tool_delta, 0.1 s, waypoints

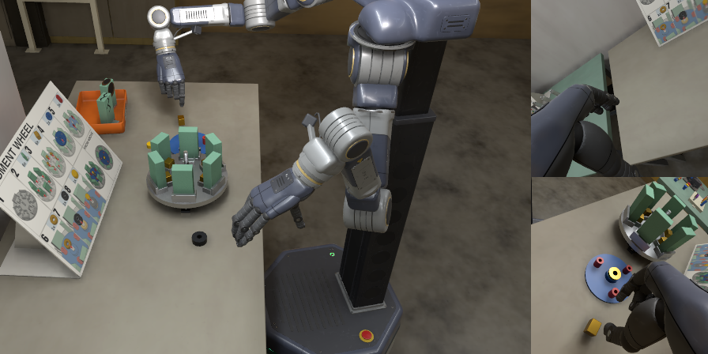R -228 884 1415, 6 100 7, 28 5 -96, 20, tips 15 23 124, 15 72 125, 6 43 74, -10 40 66, -22 39 60. L 33 713 704, 0 100 0, 98 0 22, 96, tips 15 12 123, 21 -106 124, 4 -106 125, -13 -107 122, -28 -104 102. Base. Camera 987, 2 64 77, 100 -4 0

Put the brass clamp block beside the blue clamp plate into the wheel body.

R497489533501500497501t500500501i500500500m500500500r500500500l500501499 L499500500500500500500 B500500500
